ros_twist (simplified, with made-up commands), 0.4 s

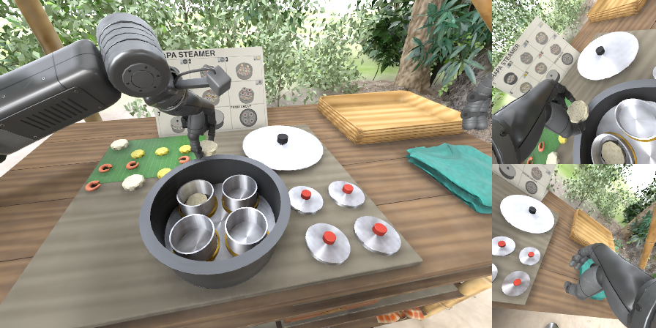R 456 -325 242, -1 0 -100, 100 0 -1, 33, tips 15 23 124, 23 71 125, 7 71 125, -10 40 66, -21 39 59. L 552 122 140, 1 0 -100, -98 21 -1, 30, tips 15 -14 124, 15 -76 125, 6 -44 71, -10 -41 64, -21 -40 57. Base. Camera 192 5 381, 77 6 -63, 6 -100 -1

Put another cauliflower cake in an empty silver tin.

right_twist: {linear: {x: -0.001, y: -0.001, z: 0.000}, angular: {x: 0.00, y: 0.00, z: 0.00}}
right_gripper: {position: 0.033}
right_thumb: {thumb_x: 0.000, thumb_y: 0.000, thumb_z: 0.000}
right_index: {index_x: 0.000, index_y: 0.000, index_z: 0.000}
right_middle: {middle_x: 0.000, middle_y: 0.000, middle_z: 0.000}
right_ring: {ring_x: 0.000, ring_y: 0.000, ring_z: 0.000}
right_little: {little_x: 0.000, little_y: 0.000, little_z: 0.000}
left_twist: {linear: {x: -0.199, y: -0.127, z: 0.000}, angular: {x: 0.00, y: 0.00, z: 0.00}}
left_gripper: {position: 0.028}
left_thumb: {thumb_x: 0.000, thumb_y: 0.000, thumb_z: 0.000}
left_index: {index_x: 0.000, index_y: 0.000, index_z: 0.000}
left_middle: {middle_x: 0.000, middle_y: 0.000, middle_z: 0.000}
left_ring: {ring_x: 0.000, ring_y: 0.000, ring_z: 0.000}
left_little: {little_x: 0.000, little_y: 0.000, little_z: 0.000}
cmd_vel: {linear: {x: 0.000, y: 0.000}, angular: {z: 0.000}}
